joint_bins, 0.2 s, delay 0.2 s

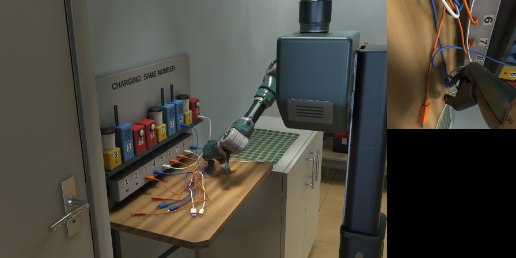R joints 63 57 -117 107 -4 -81 67, 467 -351 25, 11 -76 -65, 99 15 0, 10, tips 15 29 124, 16 64 125, 7 43 74, -10 40 66, -22 39 60. Torso joints 824. Base. Camera -146 1043 625, 43 -85 -29, -90 -44 -3

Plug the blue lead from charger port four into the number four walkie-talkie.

128 128 128 128 128 128 128 26 128 128 128 128 128 128 128 128 128 128 128 128 128 128 128 128 128 128 128
